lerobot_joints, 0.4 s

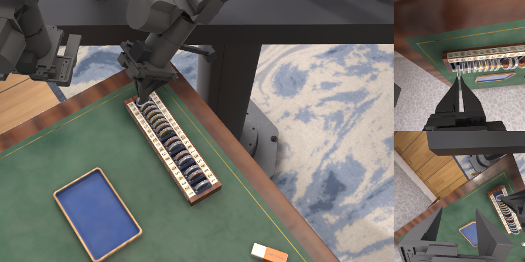R joints -15 6 113 62 91 -7, 292 -368 154, -2 0 -100, 13 99 -1, 75. L joints 65 47 83 9 94 4, 306 -210 57, 34 -56 -75, 86 51 1, 5. Camera 848 -146 858, -49 4 -87, 3 100 3
{"right_j1.pos": -14.6, "right_j2.pos": 5.7, "right_j3.pos": 113.1, "right_j4.pos": 62.3, "right_j5.pos": 90.6, "right_j6.pos": -7.4, "right_grip.pos": 100, "left_j1.pos": 65.2, "left_j2.pos": 46.8, "left_j3.pos": 83.1, "left_j4.pos": 9.0, "left_j5.pos": 94.3, "left_j6.pos": 4.3, "left_grip.pos": 6}

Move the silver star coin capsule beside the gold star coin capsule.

{"right_j1.pos": -14.6, "right_j2.pos": 5.7, "right_j3.pos": 113.1, "right_j4.pos": 62.3, "right_j5.pos": 90.6, "right_j6.pos": -7.4, "right_grip.pos": 100, "left_j1.pos": 65.2, "left_j2.pos": 48.0, "left_j3.pos": 83.1, "left_j4.pos": 9.0, "left_j5.pos": 94.2, "left_j6.pos": 4.3, "left_grip.pos": 0}
